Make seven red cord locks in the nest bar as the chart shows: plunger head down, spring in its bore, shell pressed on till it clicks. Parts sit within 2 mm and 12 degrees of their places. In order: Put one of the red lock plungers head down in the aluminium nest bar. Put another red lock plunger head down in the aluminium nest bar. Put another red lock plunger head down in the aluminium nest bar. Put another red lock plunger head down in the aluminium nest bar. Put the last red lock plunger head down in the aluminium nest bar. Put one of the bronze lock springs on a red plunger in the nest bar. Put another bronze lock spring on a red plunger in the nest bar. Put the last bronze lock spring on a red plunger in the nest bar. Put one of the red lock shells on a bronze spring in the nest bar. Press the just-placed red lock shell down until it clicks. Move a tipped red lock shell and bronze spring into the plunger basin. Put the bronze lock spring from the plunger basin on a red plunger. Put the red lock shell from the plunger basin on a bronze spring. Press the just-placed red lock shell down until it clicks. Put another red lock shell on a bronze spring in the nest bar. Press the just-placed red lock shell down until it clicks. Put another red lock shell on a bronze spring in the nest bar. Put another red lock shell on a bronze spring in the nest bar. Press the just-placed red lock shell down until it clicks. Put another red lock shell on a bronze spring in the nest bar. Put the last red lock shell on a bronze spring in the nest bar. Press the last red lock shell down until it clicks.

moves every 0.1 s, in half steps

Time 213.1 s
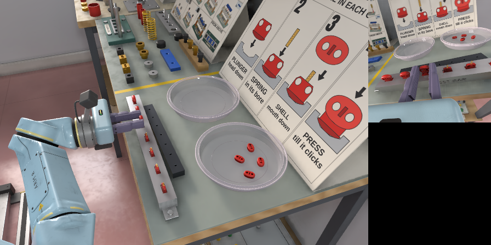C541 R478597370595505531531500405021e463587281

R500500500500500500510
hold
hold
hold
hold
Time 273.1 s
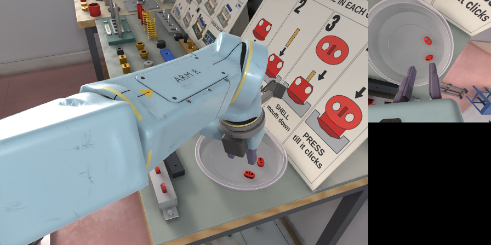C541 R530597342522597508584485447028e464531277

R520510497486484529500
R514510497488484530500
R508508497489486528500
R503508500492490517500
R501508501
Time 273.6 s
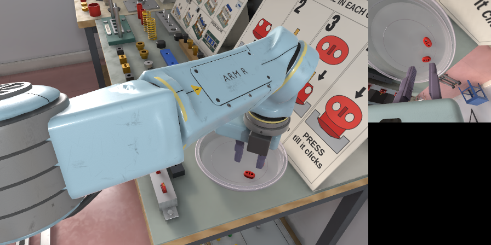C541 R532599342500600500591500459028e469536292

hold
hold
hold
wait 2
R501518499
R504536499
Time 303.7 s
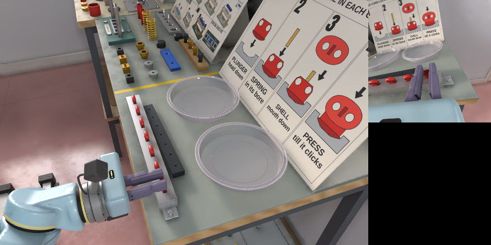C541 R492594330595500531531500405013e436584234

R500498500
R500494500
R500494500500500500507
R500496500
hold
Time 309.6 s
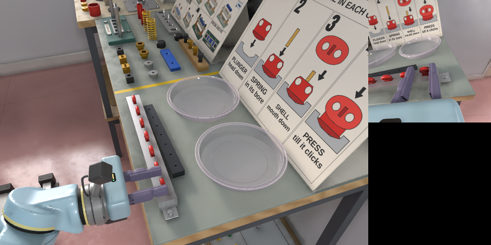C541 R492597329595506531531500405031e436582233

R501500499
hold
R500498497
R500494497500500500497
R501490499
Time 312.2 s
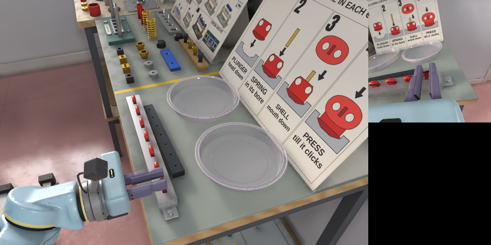C541 R492594330595500530530500405014e436583234

R500504500
R500504500
R500504500
R500506500
hold
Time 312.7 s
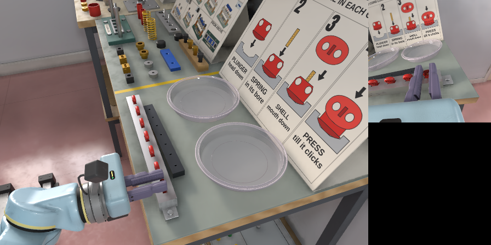C541 R492595330595500530530500405014e436584234

hold
hold
hold
R500498500
R500496500
R500494500500500500506
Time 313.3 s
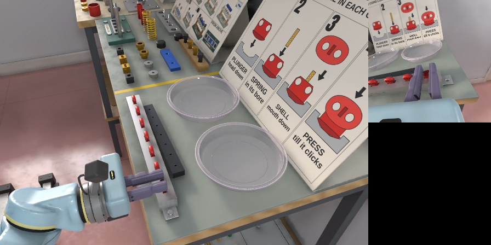C541 R492595330595500530530500405014e436584234

hold
hold
hold
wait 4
R500500500500500500494
hold
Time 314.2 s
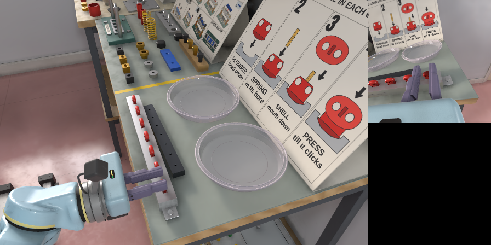C541 R492594330595500530530500405014e436584234

hold
hold
R500502500
R500506500
R500506500
R500506500
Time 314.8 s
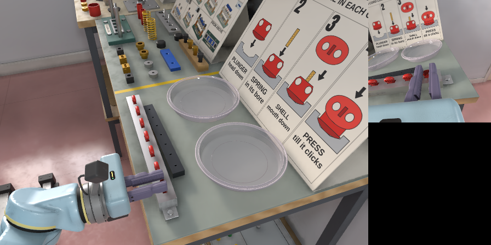C541 R492595330595500530530500405014e436584234

hold
hold
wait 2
R500498500
R500494500
R500494500500500500514
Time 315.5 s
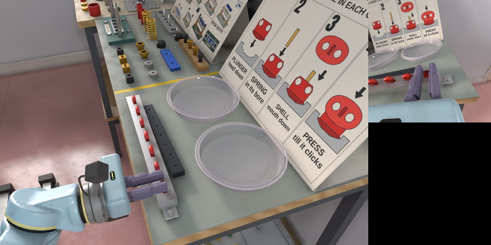C541 R492595330595500530530500405014e436584234

hold
hold
hold
hold
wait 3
R500490500
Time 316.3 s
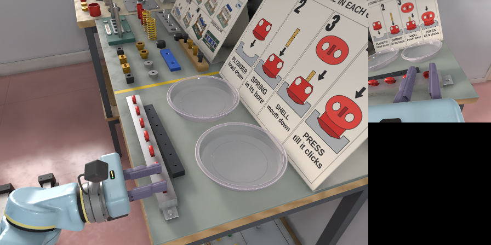C541 R492595330595500530530500405028e436584234

R501482499499500501540
R507470493497500509540
R513460487496500513540
R515454481495498517533
R515454481495498517500e504404484
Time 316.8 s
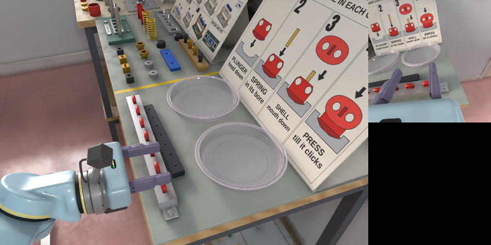C541 R494586327595509531531500405066e437572231

R514452480495500517500
R512456484495500517500
R507472490497500511500
R503492497
hold
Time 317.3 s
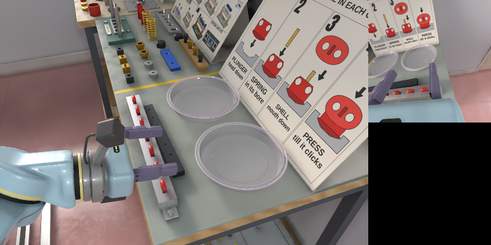C541 R497578324593521531531500405072e437554229

hold
hold
hold
hold
hold
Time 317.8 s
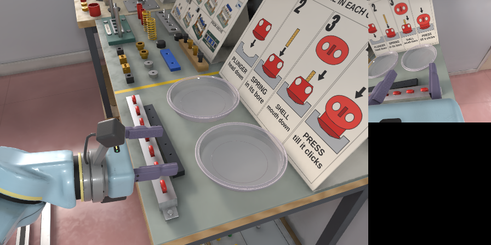C541 R497578324593521531531500405072e437554229

hold
hold
hold
hold
hold
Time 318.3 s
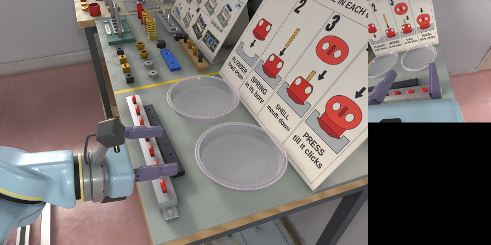C541 R497578324593521531531500405072e437554229

done
